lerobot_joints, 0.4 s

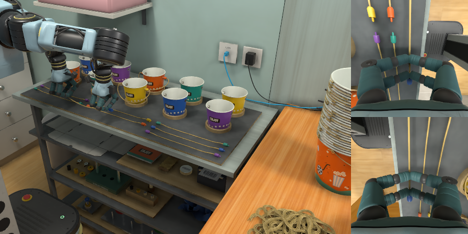R joints 90 82 -122 131 -109 63 -127, 317 -280 48, 0 9 -100, 100 0 0, 0, tips 19 -4 111, 19 7 111, -19 7 110, -19 -7 110. L joints 83 6 -111 104 -103 66 -79, 317 -68 49, 0 -9 -100, -100 0 0, 0, tips 19 4 110, 19 -7 111, -19 -7 110, -19 7 110. Torso joints 647. Base. Camera -577 -1138 707, 75 44 -50, 51 -86 1
{"right_j1.pos": 90.2, "right_j2.pos": 81.6, "right_j3.pos": -122.1, "right_j4.pos": 131.1, "right_j5.pos": -108.8, "right_j6.pos": 62.5, "right_j7.pos": -127.1, "right_grip.pos": 0, "right_thumb_x.pos": 18.6, "right_thumb_y.pos": -3.9, "right_thumb_z.pos": 110.9, "right_index_x.pos": 18.6, "right_index_y.pos": 6.9, "right_index_z.pos": 111.4, "right_middle_x.pos": -18.6, "right_middle_y.pos": 6.7, "right_middle_z.pos": 109.7, "right_ring_x.pos": -18.6, "right_ring_y.pos": -6.6, "right_ring_z.pos": 109.7, "left_j1.pos": 83.5, "left_j2.pos": 6.4, "left_j3.pos": -110.7, "left_j4.pos": 104.0, "left_j5.pos": -103.1, "left_j6.pos": 65.8, "left_j7.pos": -78.6, "left_grip.pos": 0, "left_thumb_x.pos": 18.6, "left_thumb_y.pos": 3.8, "left_thumb_z.pos": 110.2, "left_index_x.pos": 18.6, "left_index_y.pos": -7.2, "left_index_z.pos": 110.8, "left_middle_x.pos": -18.6, "left_middle_y.pos": -6.6, "left_middle_z.pos": 109.5, "left_ring_x.pos": -18.6, "left_ring_y.pos": 7.2, "left_ring_z.pos": 109.5, "t1.pos": 647.1, "forward.pos": 0.0, "left.pos": 0.0, "turn_left.pos": 0.0}

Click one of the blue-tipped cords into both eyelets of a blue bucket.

{"right_j1.pos": 90.2, "right_j2.pos": 81.6, "right_j3.pos": -122.1, "right_j4.pos": 131.1, "right_j5.pos": -108.9, "right_j6.pos": 62.5, "right_j7.pos": -127.1, "right_grip.pos": 0, "right_thumb_x.pos": 18.6, "right_thumb_y.pos": 1.0, "right_thumb_z.pos": 107.2, "right_index_x.pos": 18.6, "right_index_y.pos": -1.0, "right_index_z.pos": 105.6, "right_middle_x.pos": -18.6, "right_middle_y.pos": 2.0, "right_middle_z.pos": 106.3, "right_ring_x.pos": -18.6, "right_ring_y.pos": -1.9, "right_ring_z.pos": 106.3, "left_j1.pos": 83.5, "left_j2.pos": 6.5, "left_j3.pos": -110.8, "left_j4.pos": 104.0, "left_j5.pos": -103.1, "left_j6.pos": 65.8, "left_j7.pos": -78.6, "left_grip.pos": 0, "left_thumb_x.pos": 18.6, "left_thumb_y.pos": -0.1, "left_thumb_z.pos": 107.3, "left_index_x.pos": 18.6, "left_index_y.pos": -0.2, "left_index_z.pos": 105.9, "left_middle_x.pos": -18.6, "left_middle_y.pos": -2.3, "left_middle_z.pos": 106.5, "left_ring_x.pos": -18.6, "left_ring_y.pos": 2.9, "left_ring_z.pos": 106.5, "t1.pos": 647.1, "forward.pos": 0.0, "left.pos": 0.3, "turn_left.pos": 0.0}
